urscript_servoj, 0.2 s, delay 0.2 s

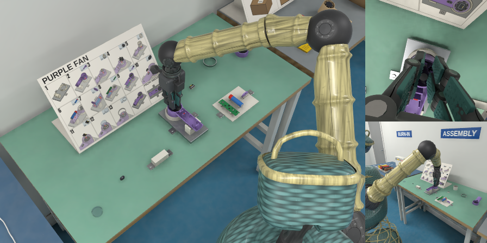R joints 134 20 43 99 -48 -62 34, 745 -57 73, 0 0 -100, 27 -96 0, 15. Torso joints 427. Base. Camera -123 335 1189, 54 -27 -79, -44 -90 0
servoj([2.3460, 0.3511, 0.7464, 1.7262, -0.8374, -1.0902, 0.5987])
rq_move(220)
set_torso([0.427])
set_base([0.000, 0.000, 0.0000])

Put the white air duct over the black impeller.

servoj([2.3461, 0.3515, 0.7459, 1.7275, -0.8376, -1.0888, 0.5988])
rq_move(195)
set_base([0.000, 0.000, 0.0001])
